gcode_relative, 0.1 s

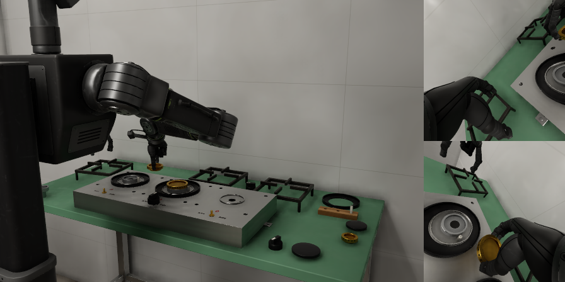R 499 46 125, 0 0 -100, 84 54 -1, 51, tips 13 8 105, 20 71 105, 5 72 105, -8 36 47, -18 35 43. L 494 293 151, 0 0 -100, -99 14 0, 68, tips 13 1 105, 20 -79 105, 5 -79 105, -8 -34 55, -18 -33 50. Base. Camera -585 -784 521, 85 47 -22, 48 -88 -1

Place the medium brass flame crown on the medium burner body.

T1 G91 G1 X-6.4 Y18.5 Z-4.5 A0.3 B0.2 C1.3 S36.1
T2 G91 G1 X0.0 Y0.0 Z0.0 A0.0 B0.0 C0.0 S68.3
